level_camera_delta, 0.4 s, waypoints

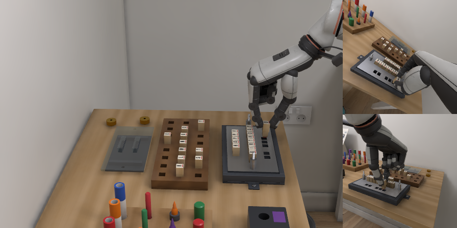R 221 567 1102, -6 100 1, -99 -6 10, 1, tips 21 50 176, 23 82 179, 9 63 90, -15 60 80, -31 59 72. Base. Camera 642, -1 44 90, 100 2 0

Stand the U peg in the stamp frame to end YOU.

R499502501500501498499t501512497i502487496m500500500r500500500l501500500 B499500500
